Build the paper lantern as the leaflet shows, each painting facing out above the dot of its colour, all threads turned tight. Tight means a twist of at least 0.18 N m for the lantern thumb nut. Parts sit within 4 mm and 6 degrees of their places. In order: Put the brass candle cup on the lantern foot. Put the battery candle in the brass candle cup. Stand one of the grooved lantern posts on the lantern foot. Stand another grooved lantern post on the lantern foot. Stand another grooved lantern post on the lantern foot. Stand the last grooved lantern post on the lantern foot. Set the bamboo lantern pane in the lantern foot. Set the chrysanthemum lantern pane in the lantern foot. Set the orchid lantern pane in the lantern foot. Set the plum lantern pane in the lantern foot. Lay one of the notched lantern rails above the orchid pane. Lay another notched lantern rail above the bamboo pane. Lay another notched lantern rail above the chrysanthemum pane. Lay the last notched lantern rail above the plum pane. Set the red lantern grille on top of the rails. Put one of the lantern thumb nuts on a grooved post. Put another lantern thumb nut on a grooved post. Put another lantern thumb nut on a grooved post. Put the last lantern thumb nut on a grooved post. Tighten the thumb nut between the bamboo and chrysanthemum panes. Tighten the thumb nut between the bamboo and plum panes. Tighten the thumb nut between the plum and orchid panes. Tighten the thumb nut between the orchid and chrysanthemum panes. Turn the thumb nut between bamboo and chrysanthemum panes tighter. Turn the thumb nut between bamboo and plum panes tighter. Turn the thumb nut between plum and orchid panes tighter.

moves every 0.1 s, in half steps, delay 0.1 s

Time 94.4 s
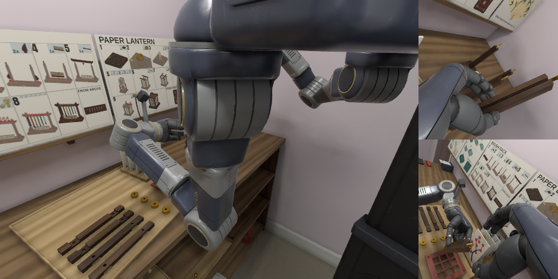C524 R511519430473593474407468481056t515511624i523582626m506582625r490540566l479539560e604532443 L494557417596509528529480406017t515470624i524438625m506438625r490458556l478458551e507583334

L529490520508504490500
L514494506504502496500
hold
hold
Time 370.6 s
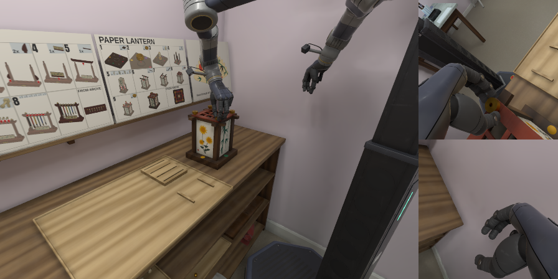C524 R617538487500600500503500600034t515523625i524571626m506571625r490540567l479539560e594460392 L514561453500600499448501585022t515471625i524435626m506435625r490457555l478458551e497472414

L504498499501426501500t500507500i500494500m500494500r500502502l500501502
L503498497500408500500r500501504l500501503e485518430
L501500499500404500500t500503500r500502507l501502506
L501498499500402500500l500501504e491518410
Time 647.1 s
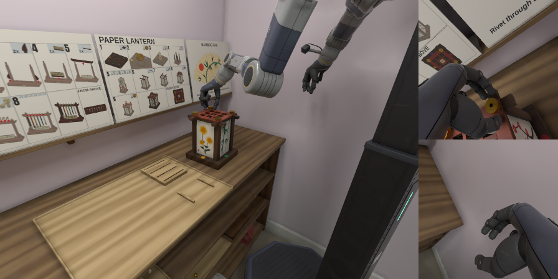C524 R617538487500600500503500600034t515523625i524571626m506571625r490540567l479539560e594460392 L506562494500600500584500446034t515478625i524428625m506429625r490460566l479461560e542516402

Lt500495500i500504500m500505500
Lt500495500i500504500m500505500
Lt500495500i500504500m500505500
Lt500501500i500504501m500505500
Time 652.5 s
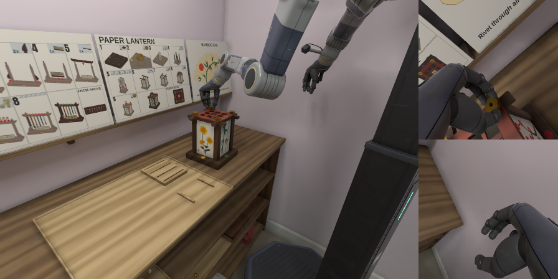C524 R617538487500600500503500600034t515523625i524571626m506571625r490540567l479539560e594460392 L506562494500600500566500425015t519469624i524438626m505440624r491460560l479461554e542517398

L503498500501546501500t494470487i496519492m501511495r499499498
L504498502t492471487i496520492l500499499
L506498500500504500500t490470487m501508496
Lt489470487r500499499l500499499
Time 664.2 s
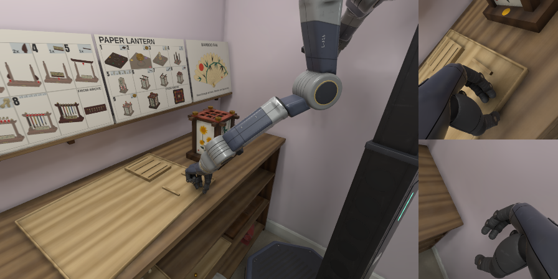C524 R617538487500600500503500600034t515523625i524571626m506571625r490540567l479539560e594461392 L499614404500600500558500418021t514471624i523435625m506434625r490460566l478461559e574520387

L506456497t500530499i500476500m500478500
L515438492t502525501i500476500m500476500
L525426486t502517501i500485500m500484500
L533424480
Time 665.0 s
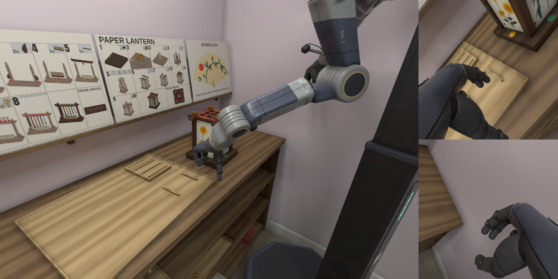C524 R617538487500600500503500600034t515523625i524571626m506571625r490540567l479539560e594460392 L507589399499600500558500418090t515506625i524401625m506401626r490460566l478461559e591514388

L523464487
L512482492
L503494497
hold
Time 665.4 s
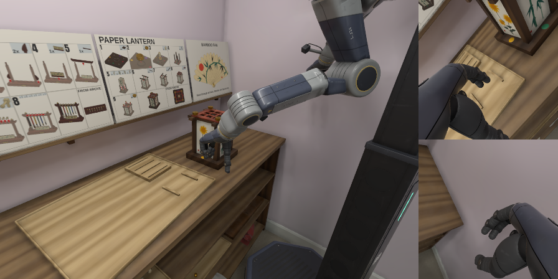C524 R617538487500600500503500600034t515523625i524571626m506571625r490540567l479539560e594460392 L512581396500600500558500418090t515506625i524401625m506401626r490460566l478461559e596512389

hold
hold
hold
hold
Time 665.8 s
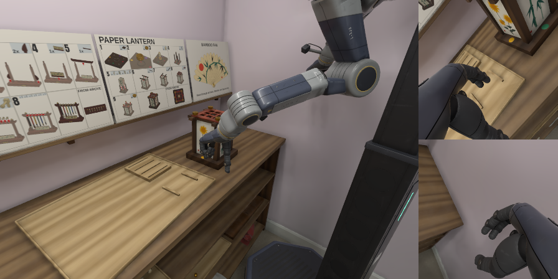C524 R617538487500600500503500600034t515523625i524571626m506571625r490540567l479539560e594461392 L512581396500600500558500418090t515506625i524401625m506401626r490460566l478461559e596512389

hold
hold
hold
hold
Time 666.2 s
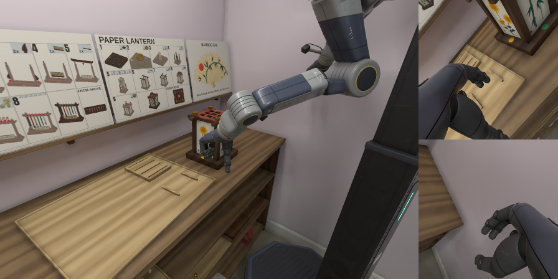C524 R617538487500600500503500600034t515523625i524571626m506571625r490540567l479539560e594461392 L512581396500600500558500418090t515506625i524401625m506401626r490460566l478461559e596512389

hold
hold
hold
hold
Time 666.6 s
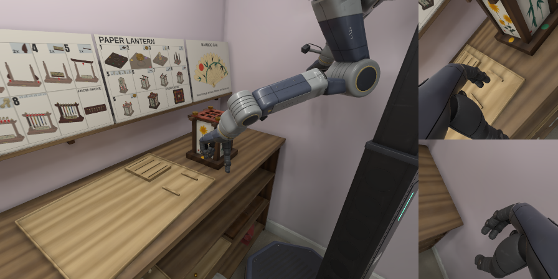C524 R617538487500600500503500600034t515523625i524571626m506571625r490540567l479539560e594461392 L512581396500600500558500418090t515506625i524401625m506401626r490460566l478461559e596512389

done
